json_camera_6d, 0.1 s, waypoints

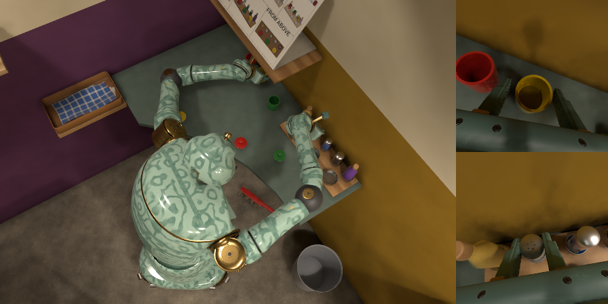R 373 -103 1564, 54 -2 84, 54 77 -33, 33. L 150 -360 1711, 50 -14 86, 66 70 -27, 66. Base. Camera 1451, 3 -41 -91
{"right": {"position": [0.373, -0.103, 1.564], "rotation": [0.641, -0.636, -0.431, 0.544, 0.772, -0.330], "gripper": 0.033}, "left": {"position": [0.150, -0.360, 1.711], "rotation": [0.558, -0.704, -0.440, 0.663, 0.697, -0.273], "gripper": 0.066}, "base": [0.000, 0.000, 0.000]}

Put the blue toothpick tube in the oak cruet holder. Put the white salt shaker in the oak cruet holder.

{"right": {"position": [0.373, -0.103, 1.568], "rotation": [0.643, -0.637, -0.425, 0.544, 0.771, -0.332], "gripper": 0.023}, "left": {"position": [0.150, -0.360, 1.710], "rotation": [0.556, -0.704, -0.443, 0.664, 0.696, -0.273], "gripper": 0.066}, "base": [0.000, 0.000, -0.001]}
